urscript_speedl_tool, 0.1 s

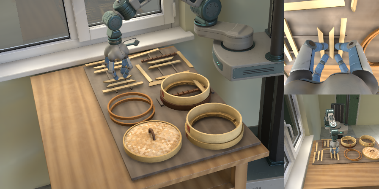R -184 966 1693, 1 100 0, -46 0 -89, 37, tips 0 -28 157, 28 0 157, 0 28 157, -28 0 157. Base. Camera 1045, -4 54 84, 100 8 0

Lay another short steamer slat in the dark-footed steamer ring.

speedl(in_tool([-0.003, -0.001, 0.094, 0.00, 0.00, 0.00]), a=5)
rq_move(197)
set_thumb([0.000, 0.000, 0.000])
set_index([0.000, 0.000, 0.000])
set_middle([0.000, 0.000, 0.000])
set_ring([0.000, 0.000, 0.000])
set_base([0.000, 0.000, 0.00])
